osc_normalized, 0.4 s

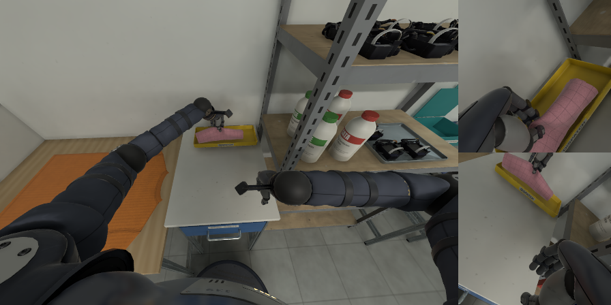R 384 -46 143, -10 -3 -99, 97 23 -10, 36, tips 15 21 124, 21 72 125, 4 72 125, -13 73 121, -27 75 109. L 724 190 115, 2 -5 -100, -100 10 -3, 0, tips 19 -43 123, 21 -58 126, 5 -55 125, -12 -51 120, -28 -52 109. Base. Camera 127 16 633, 65 13 -75, 20 -98 0

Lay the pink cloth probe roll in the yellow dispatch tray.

[0.000, 0.000, 0.000, 0.000, 0.000, 0.000, 0.26, 0.000, 0.000, 0.000, 0.000, 0.000, 0.000, 0.000, 0.000, 0.000, 0.000, 0.000, 0.000, 0.000, 0.000, 0.000, 0.268, -0.016, -0.030, 0.003, -0.003, -0.040, 1.00, 0.000, 0.000, 0.000, 0.000, 0.000, 0.000, 0.000, 0.000, 0.000, 0.000, 0.000, 0.000, 0.000, 0.000, 0.000, 0.000, 0.000, 0.000]
